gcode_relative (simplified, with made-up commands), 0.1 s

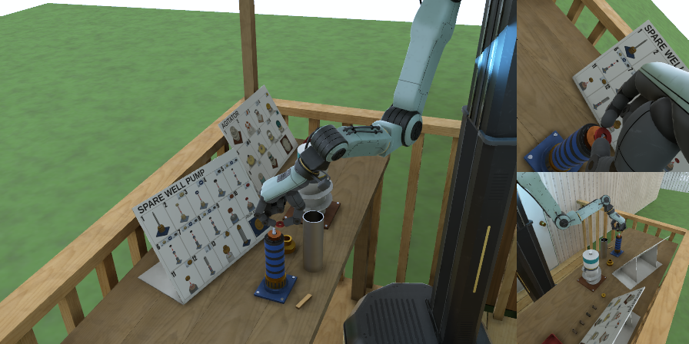R 523 386 224, 0 0 -100, 100 -4 0, 8, tips 22 36 129, 24 73 131, 8 54 76, -13 51 67. Base. Camera 474 1443 994, 8 -86 -50, -100 -7 -4

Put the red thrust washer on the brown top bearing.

G91 G1 X4.2 Y-2.4 Z-4.9 A0.0 B0.0 C0.0 S0.0
